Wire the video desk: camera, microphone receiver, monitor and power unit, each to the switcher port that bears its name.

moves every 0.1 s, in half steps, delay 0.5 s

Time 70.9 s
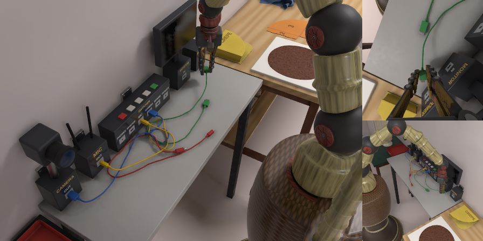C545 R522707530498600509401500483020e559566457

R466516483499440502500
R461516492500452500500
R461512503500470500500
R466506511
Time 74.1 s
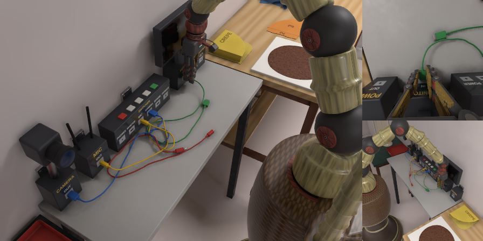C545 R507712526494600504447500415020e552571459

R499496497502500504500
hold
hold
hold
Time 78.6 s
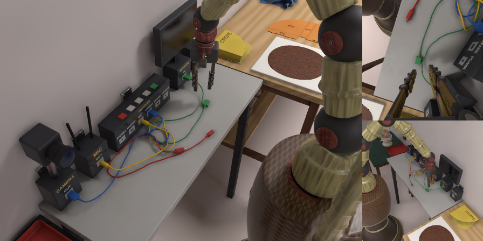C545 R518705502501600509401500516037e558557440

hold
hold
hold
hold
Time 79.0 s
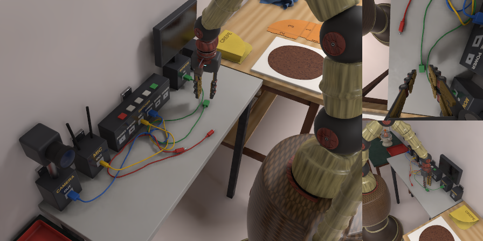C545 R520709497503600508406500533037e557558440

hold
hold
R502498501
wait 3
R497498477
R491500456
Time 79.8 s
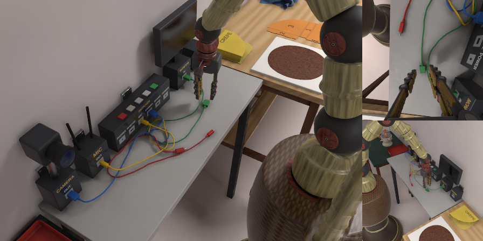C545 R520709497503600508406500533037e557558440

R485502441
R485504437
R486512439498500499500
R488520447
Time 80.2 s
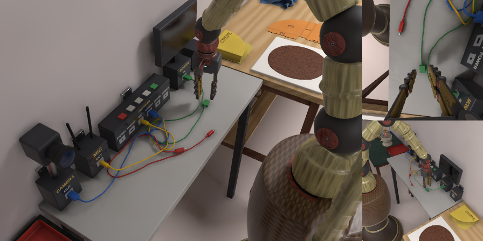C545 R519710496503600508406500533037e557558439

R494532467
R499538486
R501534498
R502522501
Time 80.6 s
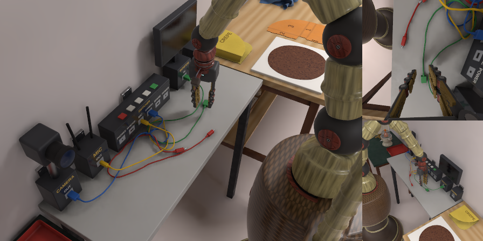C545 R516711484503600509406500533037e555556434

R503510499
R504500500
R506496510
R509496521
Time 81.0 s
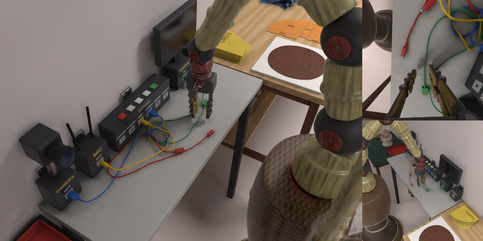C545 R515718480503600508406501533037e552559435

R511498529
R513498530
R511498529
R512496527
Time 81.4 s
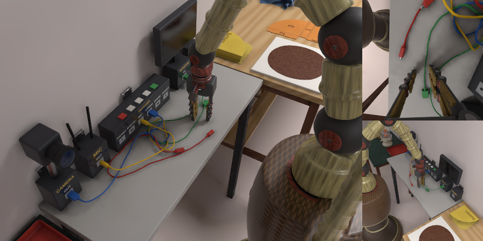C545 R515720480503600508406500533037e551561437

R512496527
R511496529
R511496529
R509496528
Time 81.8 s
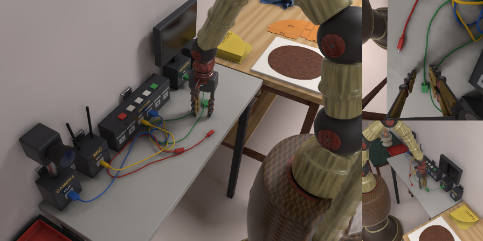C545 R517720487503600508406500533037e552562440

R510498522
R509498517
R506498510
R502498504
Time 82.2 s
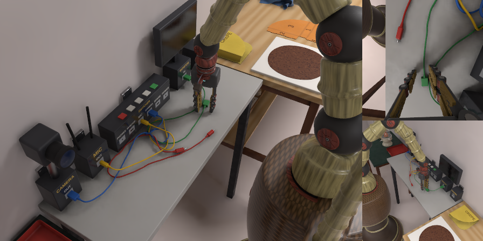C545 R519720492503600507406500533037e553563443

hold
hold
hold
R501498498500500500463
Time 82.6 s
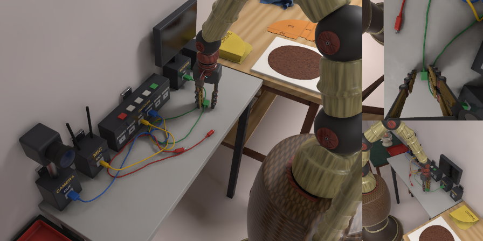C545 R521720497503600508406500533037e554563445

R499498497
hold
hold
hold
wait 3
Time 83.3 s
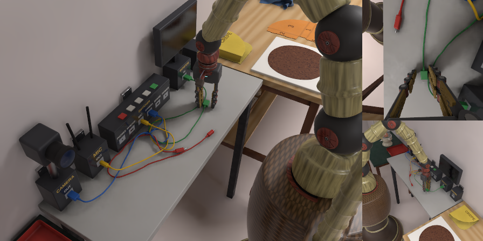C545 R521720497503600508406500533036e554564445

hold
hold
R500468496
R495440493502494501500
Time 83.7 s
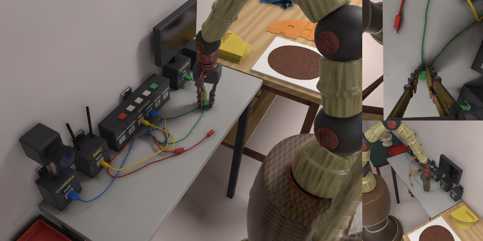C545 R521720497503600508406500533021e554564445

R474420474502476501500
R452424447500458500500
R431432431500444500500
R423446424498436499500
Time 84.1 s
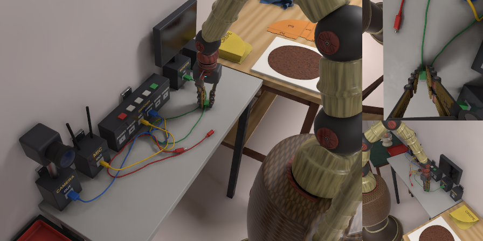C545 R521719496503600507406501533020e554563445

R423464422498434499500
R423474422497434501500
R423484422497434501500
R424490423499434502500
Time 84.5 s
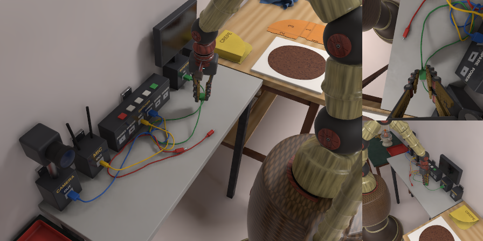C545 R512704488501600510400500508020e557554432

R424500420499434502500
R422510419497434501500
R423530422497440501500
R425550430497450501500
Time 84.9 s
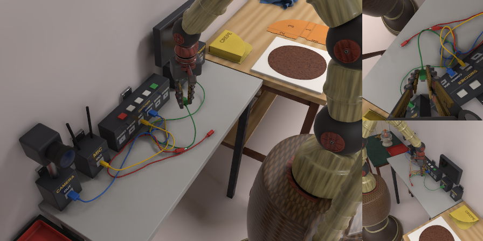C545 R496698472498600509407501463020e554552423

R432558450498464503500
R440550473498476503500
R453532494
R466516508499496502500
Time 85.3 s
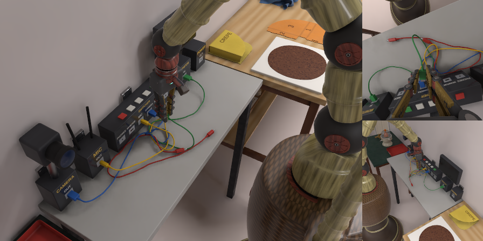C545 R482699458495600507429502430020e549553419

R481504510
hold
hold
hold
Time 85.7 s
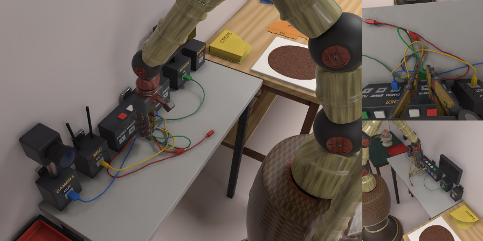C545 R469710449493600505447501415020e536560418

hold
hold
R503498502
hold
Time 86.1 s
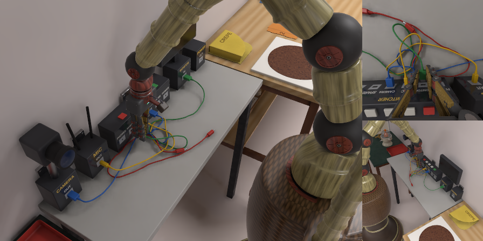C545 R465712451493600505447500415020e532563420

R503498502
hold
hold
hold
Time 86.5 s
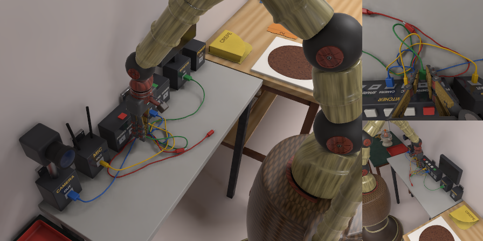C545 R465712451493600505447500415020e532563420

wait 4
R502496501
R498496503
R494496506
R493496505
R493496505
R493496505
R493496508
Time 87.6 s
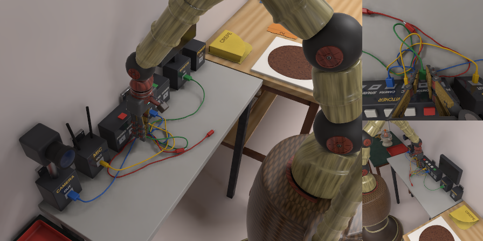C545 R465712451493600505447500415020e532563420

R493496508
R492498507
R489498507
R487498511
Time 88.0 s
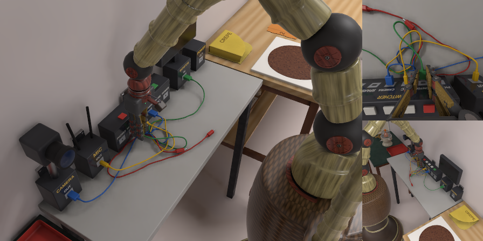C545 R463712452493600505447500415020e531564420

R484498512
R480498514
R478498515
R477498517
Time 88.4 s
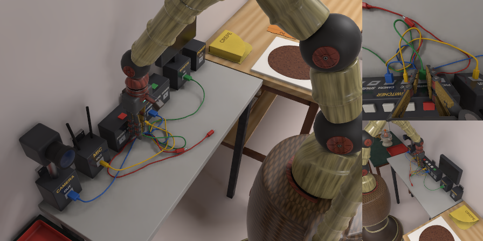C545 R462712453494600504447500415020e530565421

R478498515
R502498501500500500500
R502498501502500504500
hold
